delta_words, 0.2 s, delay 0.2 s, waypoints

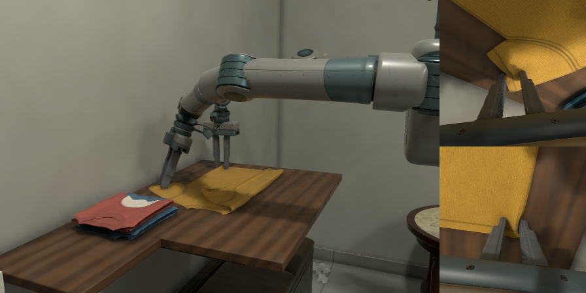R 4 389 1504, 1 100 -1, -90 2 43, 26. L -183 386 1276, -35 93 -14, 34 -1 -94, 26. Base. Camera 403, 0 21 98, 100 1 0

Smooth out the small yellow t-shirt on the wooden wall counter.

R right 7 down 4 near 4 tipaway 0 close 12 L right 3 down 3 near 8 tipaway 0 close 12 B500500500
